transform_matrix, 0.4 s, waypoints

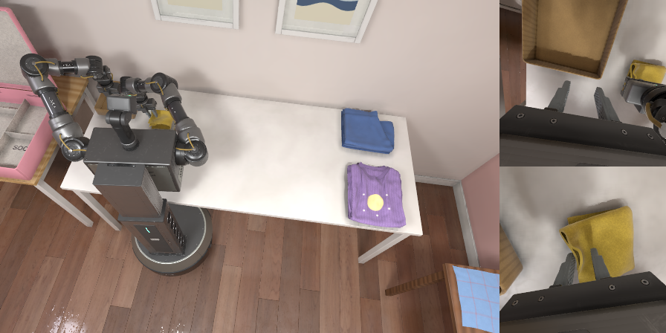R 491 67 842, -1 -21 -98, -2 -98 21, 30. L 495 242 971, 8 -1 -100, -9 -100 0, 46. Base. Camera -659 -468 2344, 48 -2 -88, 2 -100 4
right matrix: 1.000 -0.016 -0.007 0.491 -0.017 -0.978 -0.210 0.067 -0.004 0.210 -0.978 0.842; gripper: 0.030
left matrix: 0.993 -0.090 0.081 0.495 -0.090 -0.996 -0.006 0.242 0.081 -0.001 -0.997 0.971; gripper: 0.046
base: 0.000 0.000 0.000

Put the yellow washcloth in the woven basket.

right matrix: 1.000 -0.017 0.000 0.493 -0.017 -0.988 -0.155 0.063 0.002 0.155 -0.988 0.882
